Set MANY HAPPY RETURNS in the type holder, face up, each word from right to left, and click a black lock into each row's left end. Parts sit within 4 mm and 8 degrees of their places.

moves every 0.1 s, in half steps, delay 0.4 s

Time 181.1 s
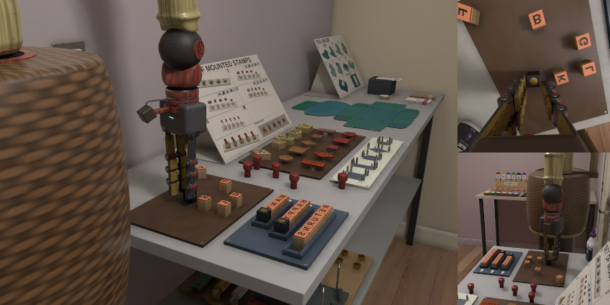C518 R478589460500600501567500426025e467417438

hold
hold
R499488498
R499474498
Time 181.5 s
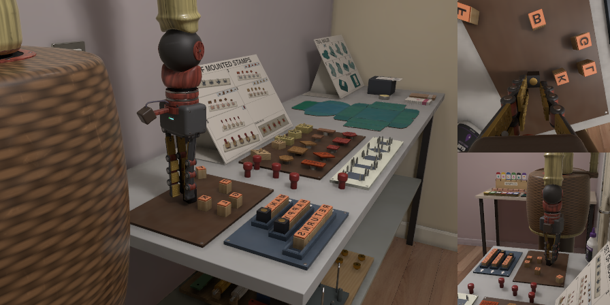C518 R478589460500600501567500426020e467417439

R501458497
R504452492
R519458476500498500500
R538472457500494500500
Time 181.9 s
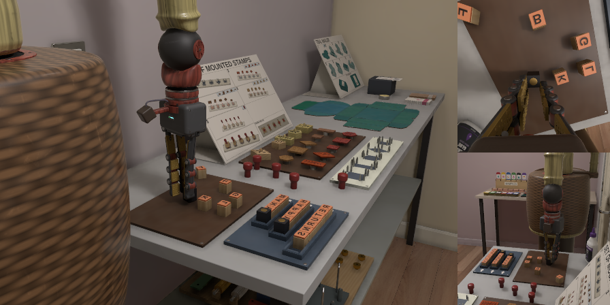C518 R478588460500600501567500426019e467417438

R557482438500492500500
R569488425498488501500
R575492417498486501500
R575494417500486500500
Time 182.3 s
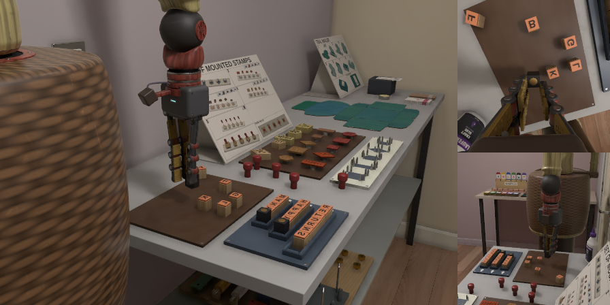C518 R481579457501600501568500427019e466409434

R575496417499486498500
R574498415499486498500
R574500415497486499500
R574502415497484499500
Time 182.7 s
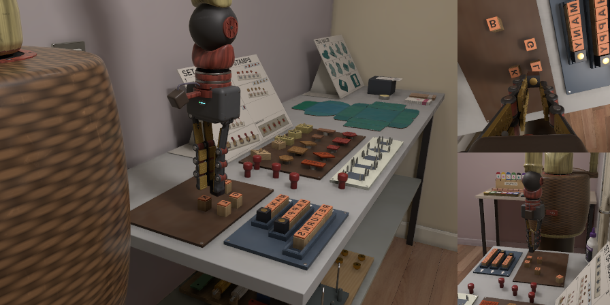C518 R495577442500600501574501433019e478406424

R573504418498484501500
R569506423500486500500
R559510437499490498500
R543516451
